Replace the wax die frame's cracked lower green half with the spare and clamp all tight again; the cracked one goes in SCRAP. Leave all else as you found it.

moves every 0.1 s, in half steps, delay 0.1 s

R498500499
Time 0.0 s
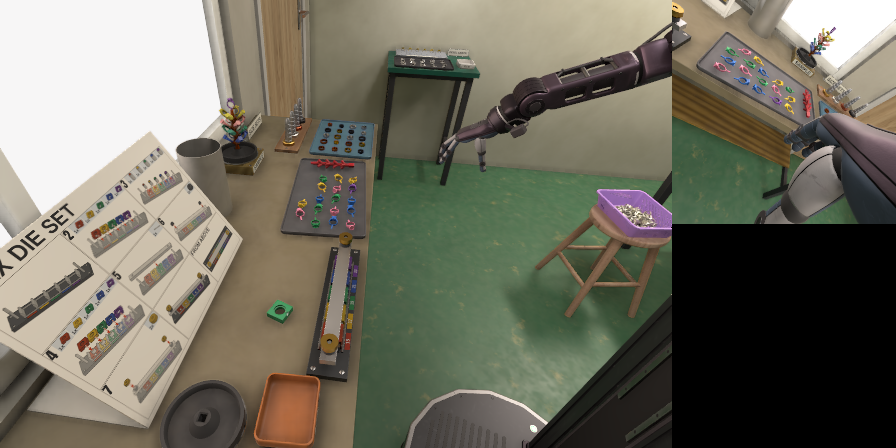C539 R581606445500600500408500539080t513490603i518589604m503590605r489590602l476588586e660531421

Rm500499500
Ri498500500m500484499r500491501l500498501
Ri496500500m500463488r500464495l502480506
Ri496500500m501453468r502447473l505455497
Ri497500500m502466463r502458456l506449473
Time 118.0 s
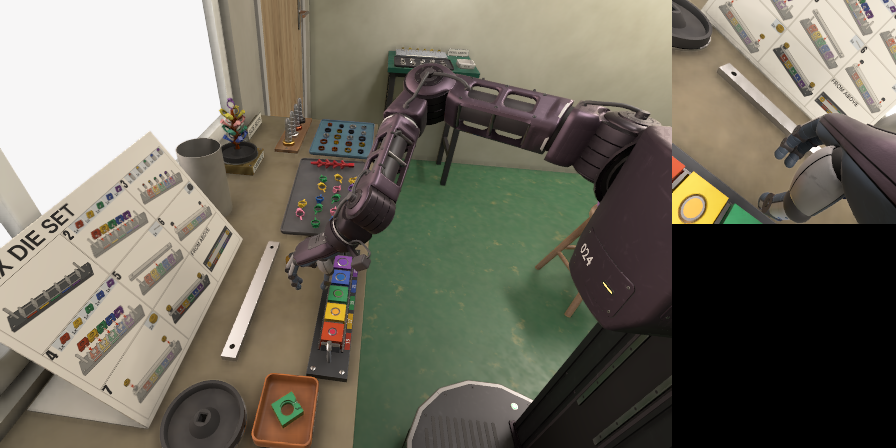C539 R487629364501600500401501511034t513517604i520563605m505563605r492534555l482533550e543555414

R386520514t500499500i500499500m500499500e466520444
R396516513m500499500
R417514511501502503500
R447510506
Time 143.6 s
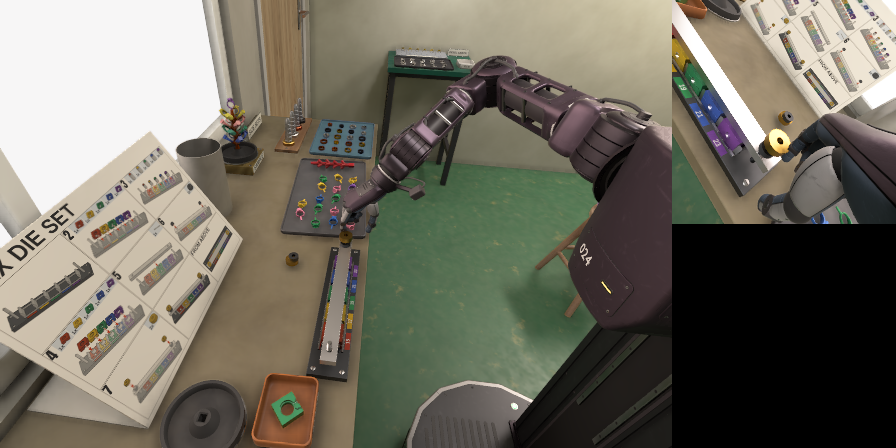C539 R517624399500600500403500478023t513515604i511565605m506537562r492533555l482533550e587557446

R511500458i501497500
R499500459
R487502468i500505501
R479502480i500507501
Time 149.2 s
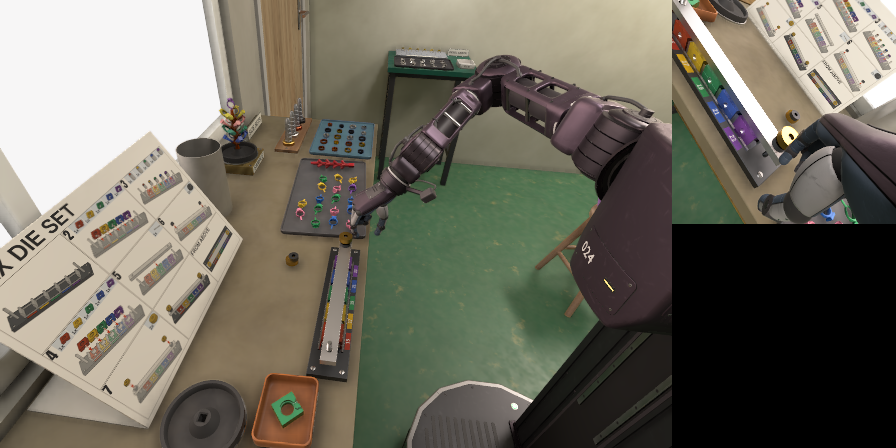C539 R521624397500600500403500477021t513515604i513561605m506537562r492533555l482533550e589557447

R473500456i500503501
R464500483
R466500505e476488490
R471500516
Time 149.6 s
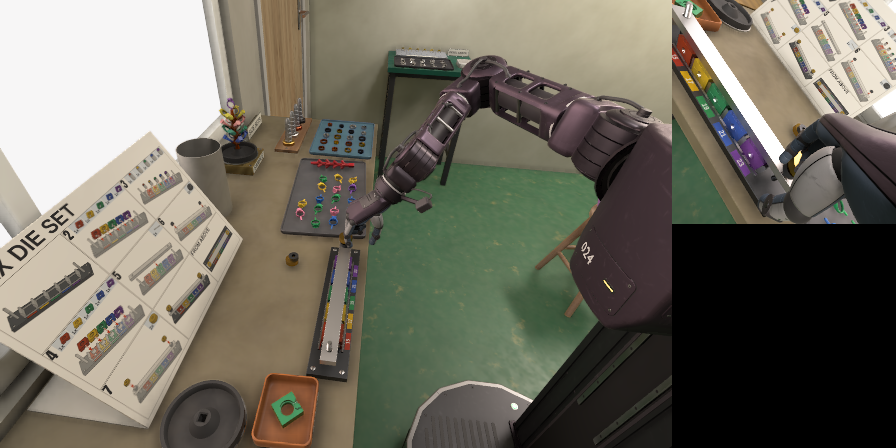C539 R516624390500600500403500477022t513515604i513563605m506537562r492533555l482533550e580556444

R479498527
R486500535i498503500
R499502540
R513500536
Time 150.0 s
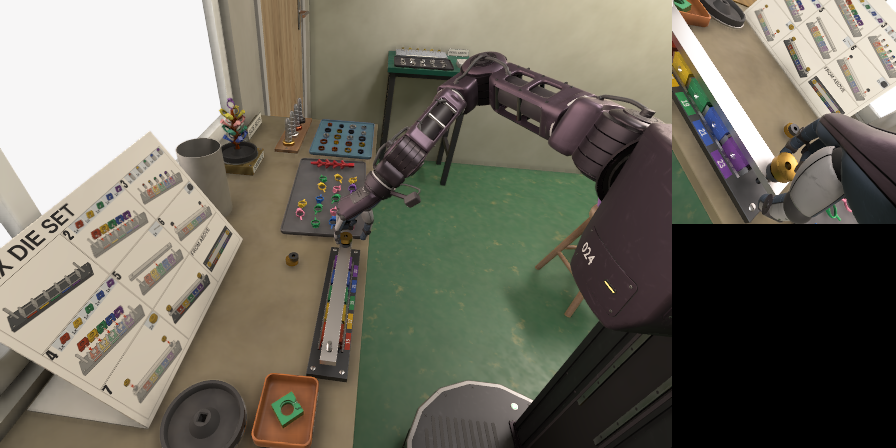C539 R512624394500600500403500476026t513515604i514570606m506537562r492533555l482533550e579555444

R526500527i499492499
R537498515i500491499
R544498494i501492499
R542498472
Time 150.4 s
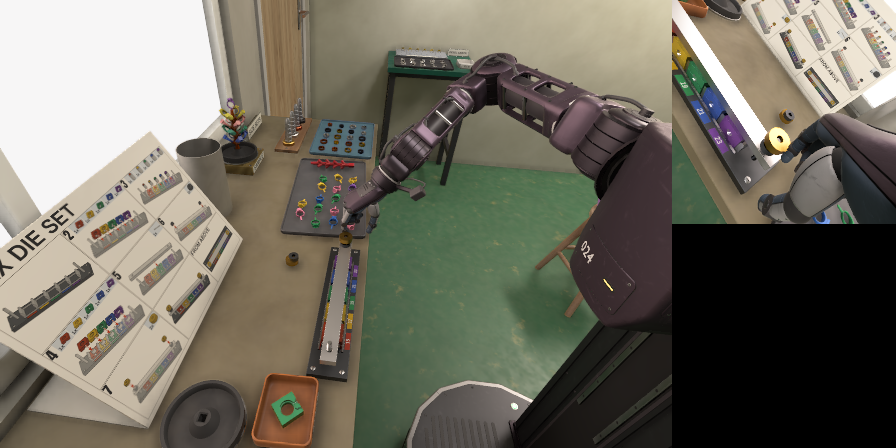C539 R518624399500600500403500477022t513515604i512563605m506537562r492533555l482533550e588556447

R521500452i501499500
R496502444i500502501
R473502456i500503501
R465500481
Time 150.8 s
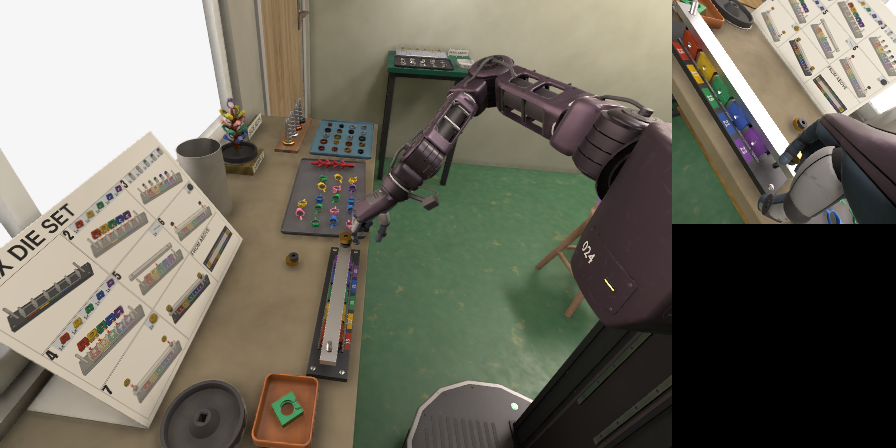C539 R520624391500600500403500477022t513515604i512563605m506537562r492533555l482533550e584556446

R463500505
R467498516
R464496517
R463494519e484488492
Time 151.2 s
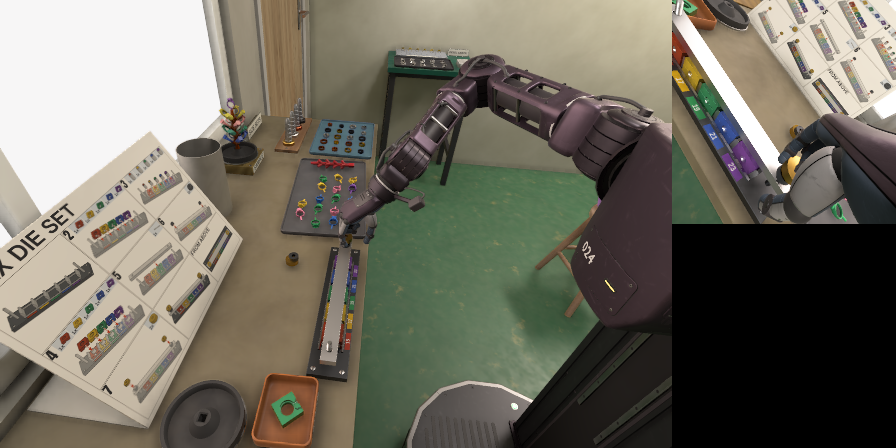C539 R513624391500600500403500476022t513515604i514563606m506537562r492533555l482533550e578556443

R473496513i498501500e486488493
hold
Ri500499500
Ri501499500
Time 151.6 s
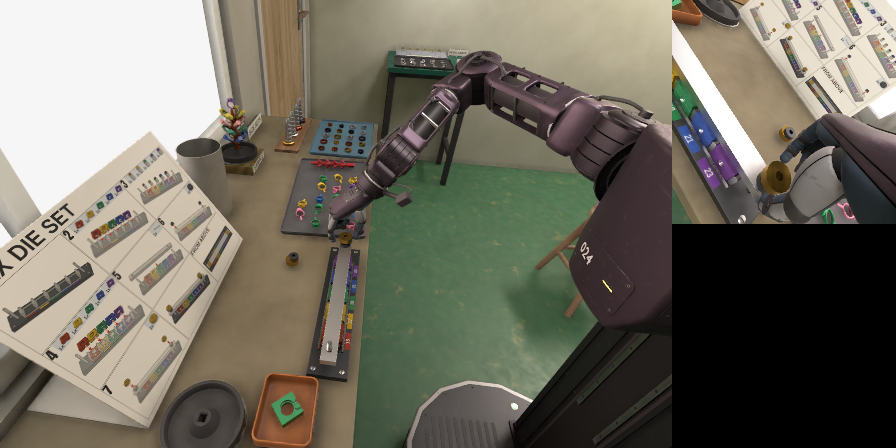C539 R509624393500600500403500477023t513515604i512565606m506537562r492533555l482533550e576554442

hold
R501494498
R501486498
R496474498t500503500i500496500
R488464496t500508499i500491499m500500498r500501499l500500499
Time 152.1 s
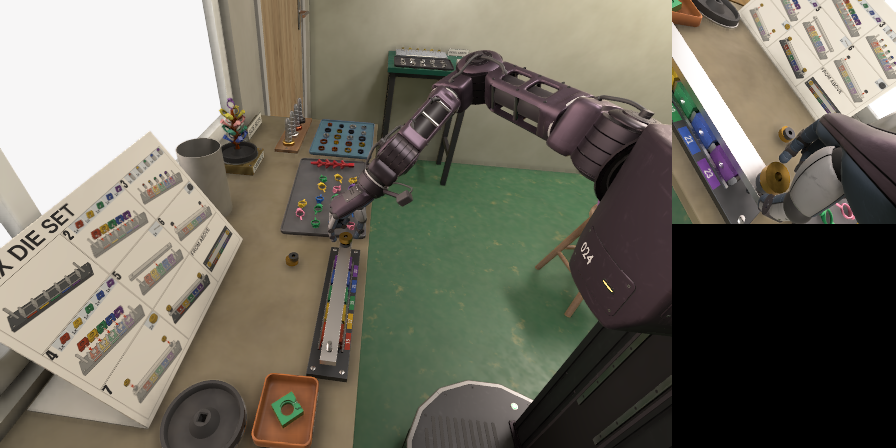C539 R509623393500600500403500477022t513515604i513564606m506537562r492533555l482533550e576554442

R469468495500498500500t500503500i500497500m499500500r500501500l500499500
R447488493t500499500i500501500
R424510489500496500500r500500501
R408524485e424500455
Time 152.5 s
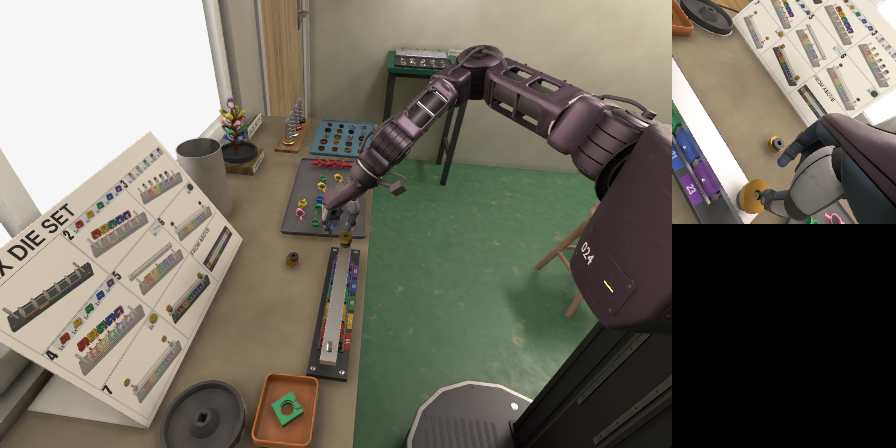C539 R501618392500600500403500476017t513518604i513560605m505537562r492534555l482532550e570551439

R404530485l500501500e420502446
R412532487502498501500e427510446
R432538491
R460540495
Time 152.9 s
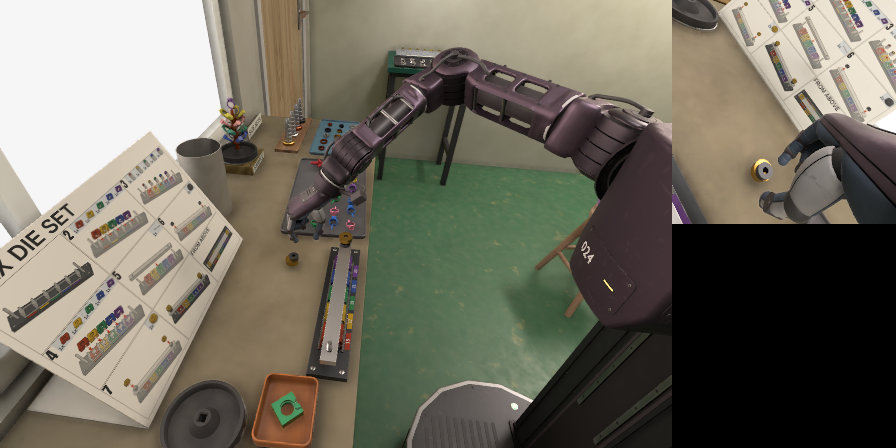C539 R484624390501600500403501474019t513517604i513561605m505537562r492534556l482533550e556553429

R483534498499498502500
R496518498
hold
hold
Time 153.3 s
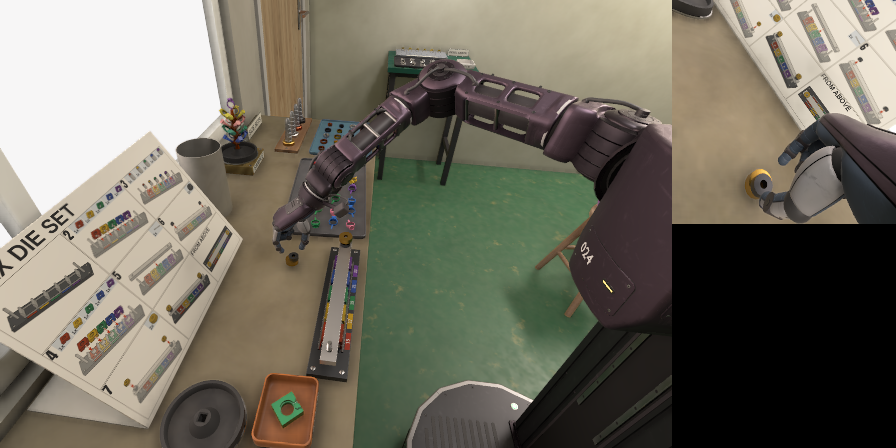C539 R480630390500600500404500473019t513517604i513561605m505537562r492534556l482533550e554556427

hold
hold
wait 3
R504518500
R506536501t500505500i500495500
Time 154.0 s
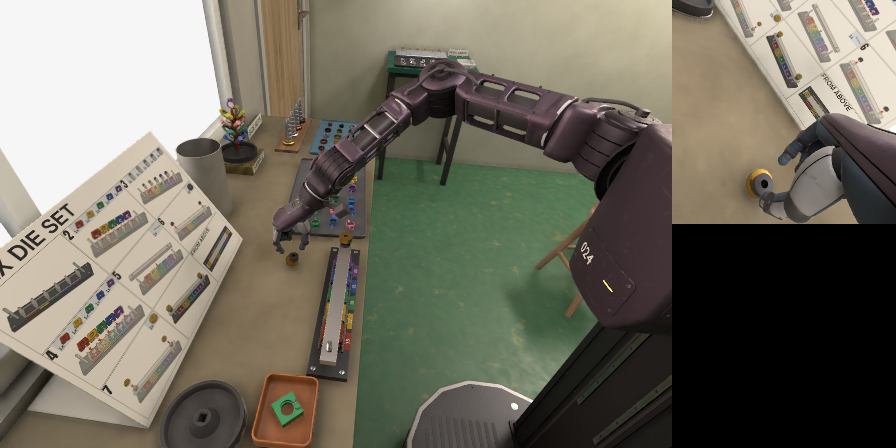C539 R480630390500600500404500473019t513517604i513561605m505537562r492534556l482533550e554556427

R506534501
R503514499502502501500i500495500
Rt500504500i500494500
Rt500504500
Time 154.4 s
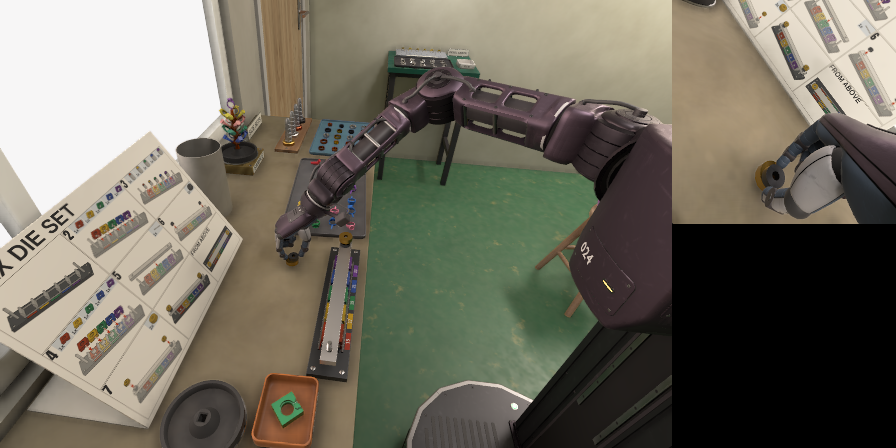C539 R480635390500600500404500474011t513522604i513556606m505537562r492534556l482533550e554559427

Ri500494500
Rt500501500i500496499
Rt500505498i501492497m500500499r500500499l500500499
Rt501510497i502488496m500500497r500500497l500500498
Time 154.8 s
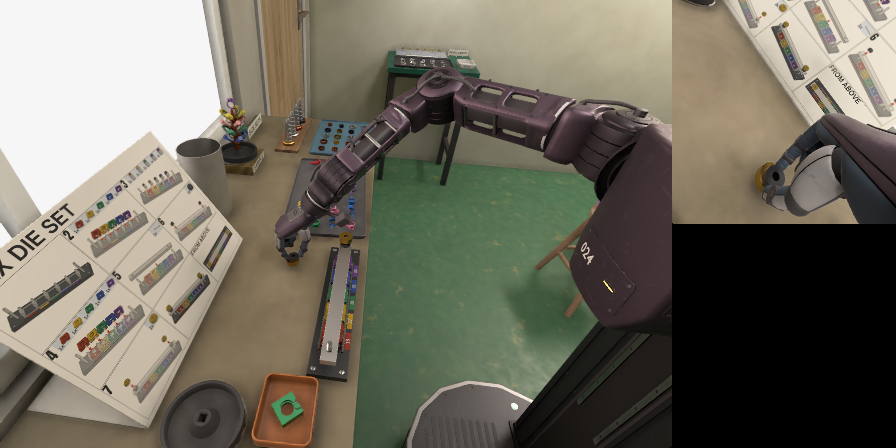C539 R480635390500600500404500474009t513523605i513553606m505537562r492534556l482533550e554559427

Rt501512497i502488496
Rt501512497m500500497l501500498
R502496496m500500497r500500498l501500498
R502492496r500500498
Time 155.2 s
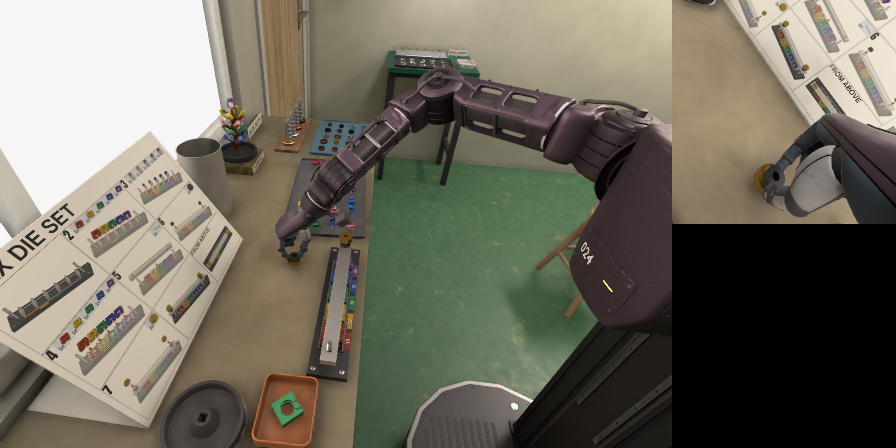C539 R481635390500600500404500474008t513524604i513552605m505537558r492534552l483533547e554559427

R504480488m500500497r500500498l500500498
R509466475500498500500
R518462449m500500498r499500498l500500498
R528468417m500500498r499500498e487480486
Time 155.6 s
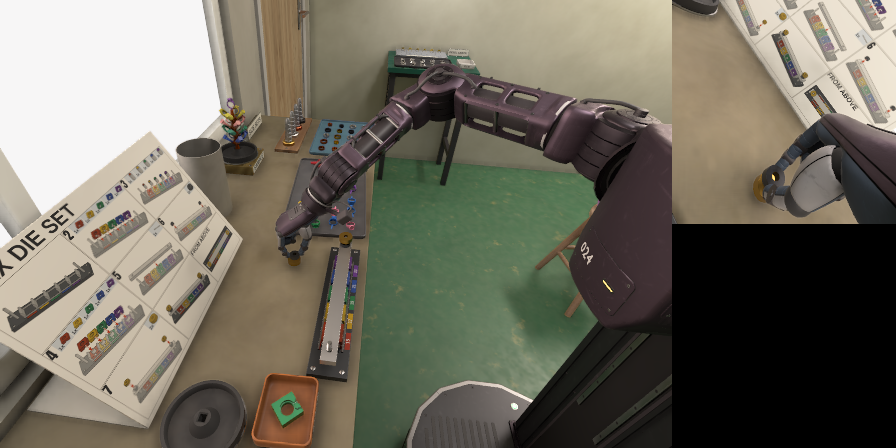C539 R481631387500600500404500473008t513524604i513552605m505537556r492534551l482533546e554557427

R535474394e478486477
R538476385m500500498r500501498l500501499
R539476383
R539476383
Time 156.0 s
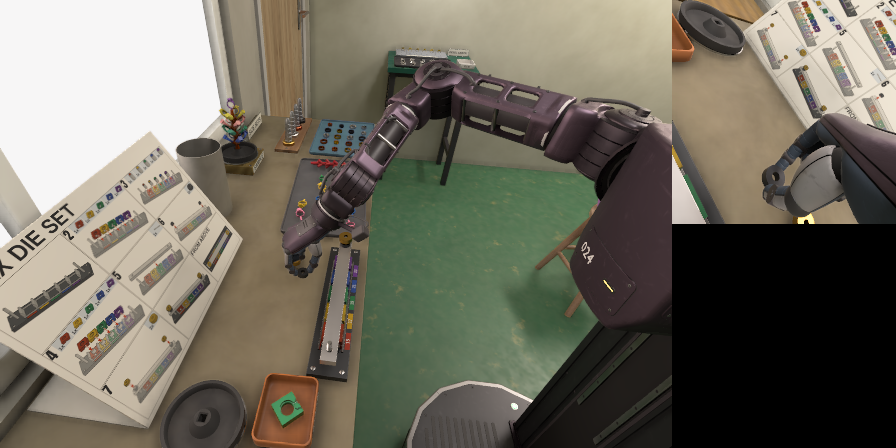C539 R489625365500600500404500473008t513524604i513552605m505537553r492534548l482534544e549555421

R539476383
R539476383e456492434
R540476385r500501499l500501499e458488430
R536478393e461488428
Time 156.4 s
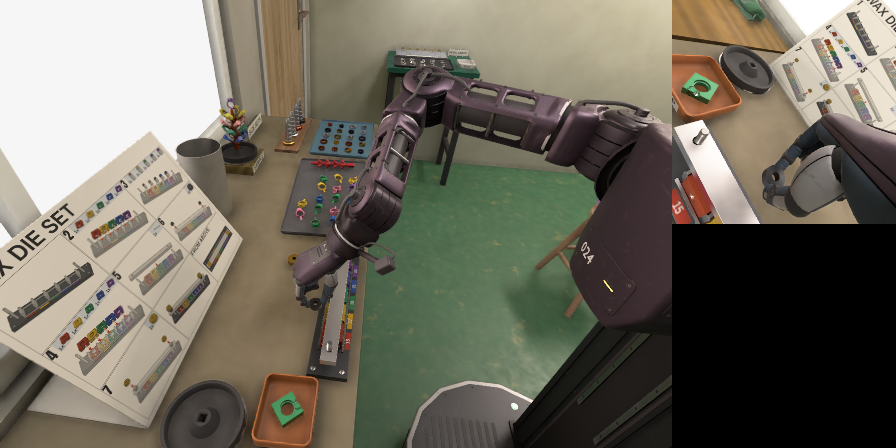C539 R496621342500600500404500473008t513524604i513552605m505537553r492535547l482534543e540554409

R529488416
R520504445
R510510472
R506508489
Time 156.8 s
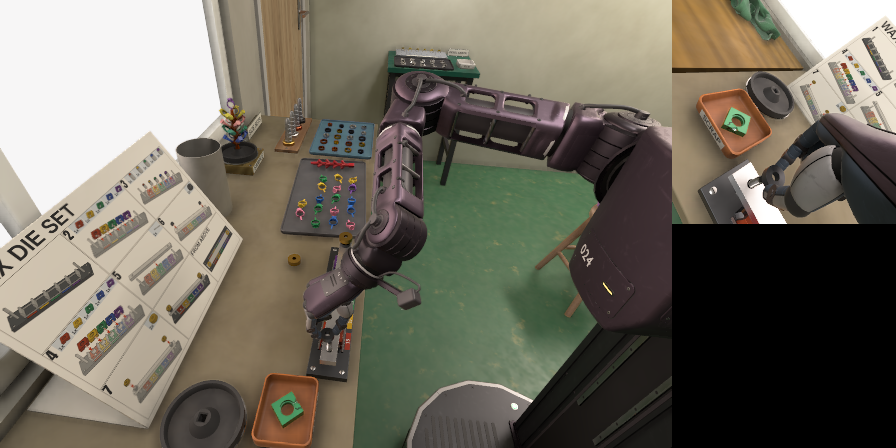C539 R501620330500600500404500473008t513524604i513552605m505537553r492535547l482535543e536555400

hold
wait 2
R501500498
R501502498
R503506499
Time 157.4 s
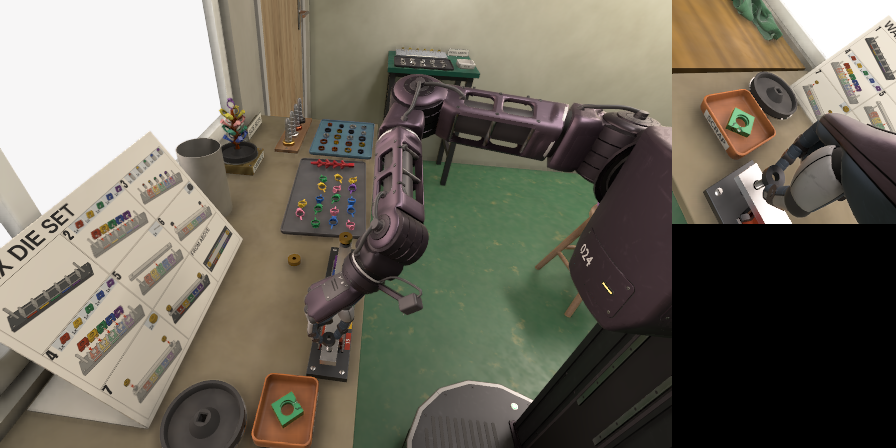C539 R501621330500600500404500473008t513524604i513552605m505537553r492535547l482535543e536555400

R503508499
R503510499
R501510498
R501512498
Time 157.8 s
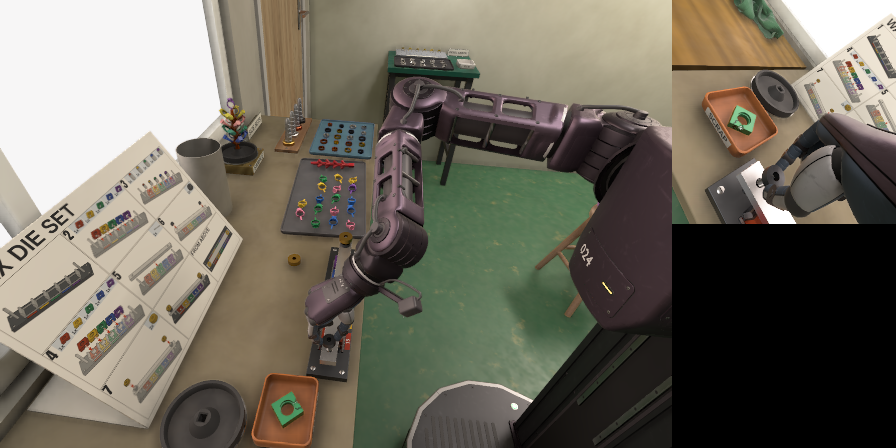C539 R501623330500600500404500473008t513524604i513552605m505537553r492535547l482535543e536557400

R501510498
R501510498
R501510498
R501510498
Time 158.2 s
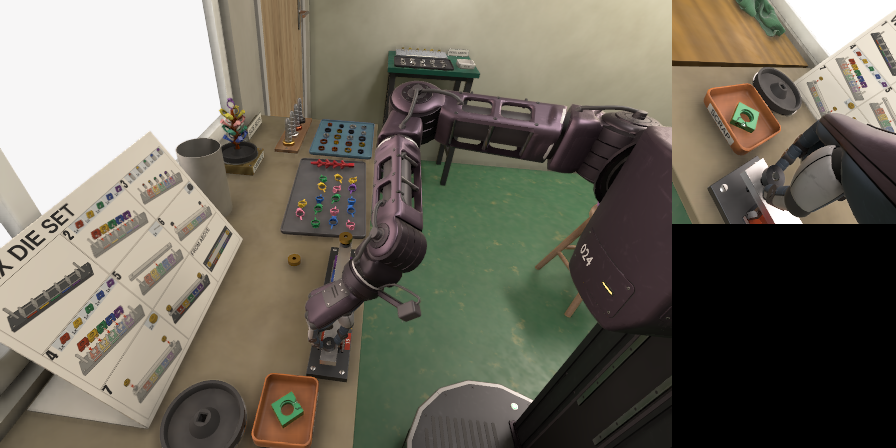C539 R501625330500600500404500473008t513524604i513552605m505537553r492535547l482535543e536558400

R501510498
R501510498
hold
hold
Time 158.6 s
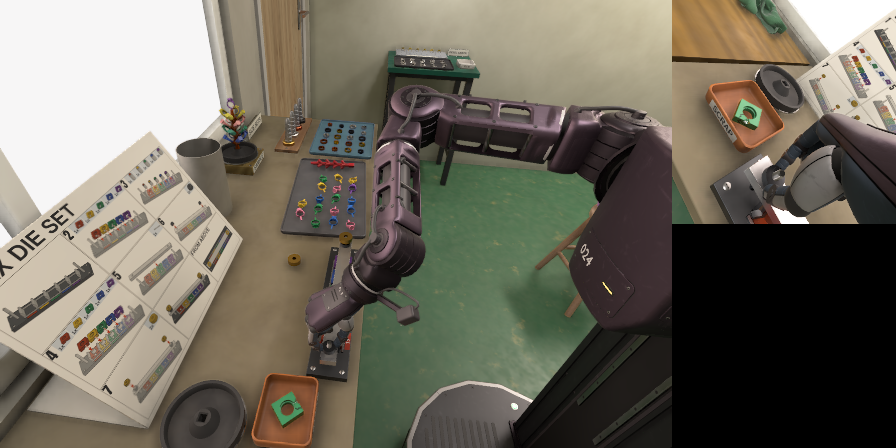C539 R501626330500600500404500473008t513524604i513552605m505537553r492535547l482535543e536559400

R501500498
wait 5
Rt501507498i501493498
R501500498500502500500t500501500i500499500
Rt500498500i500502500
Rt500496500i500504500
